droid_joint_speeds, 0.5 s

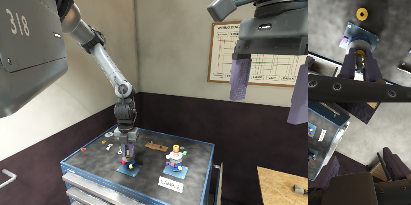R joints 147 6 -138 122 -30 32 -162, 387 -64 455, 0 0 -100, 0 -100 0, 94. L joints 51 77 -110 116 -38 -30 -2, 216 382 89, 0 0 -100, 88 -47 0, 20. Torso joints 768. Base. Camera 149 -244 542, 28 90 -33, 95 -31 -3

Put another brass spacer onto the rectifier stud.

[0.00, 0.00, 0.00, 0.00, 0.00, 0.00, 0.00, 0.00, 0.00, 0.00, 0.00, -0.01, 0.00, 0.00, 0.00, 0.62, 0.000, 0.000, 0.000, 0.000]
